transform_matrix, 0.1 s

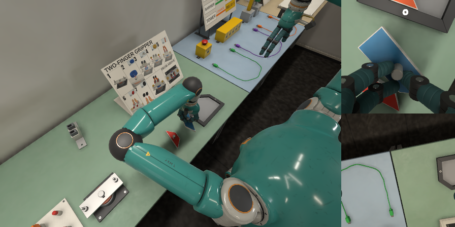R 364 -353 335, 0 0 -100, 0 100 0, 126, tips 0 -75 146, 12 74 147, -12 74 147. L 426 70 95, 1 -1 -100, -92 -40 -1, 2, tips 0 10 146, 12 -13 148, -12 -5 145. Base. Camera 155 373 768, 44 -33 -84, -63 -78 -2
right matrix: -1.000 0.001 0.000 0.364 0.001 1.000 -0.001 -0.353 0.000 -0.001 -1.000 0.335; gripper: 0.126; thumb: 0.000 -0.075 0.146; index: 0.012 0.074 0.147; middle: -0.012 0.074 0.147
left matrix: 0.403 -0.915 0.015 0.426 -0.915 -0.403 -0.007 0.070 0.013 -0.010 -1.000 0.095; gripper: 0.002; thumb: 0.000 0.010 0.146; index: 0.012 -0.013 0.148; middle: -0.012 -0.005 0.145
base: 0.000 0.000 0.000

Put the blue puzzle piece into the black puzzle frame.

right matrix: -1.000 0.001 0.001 0.364 0.001 1.000 0.000 -0.353 -0.001 0.000 -1.000 0.335
left matrix: 0.153 -0.988 0.018 0.428 -0.988 -0.153 -0.019 0.019 0.022 -0.015 -1.000 0.095; gripper: 0.000; thumb: 0.000 0.005 0.144; index: 0.012 -0.004 0.145
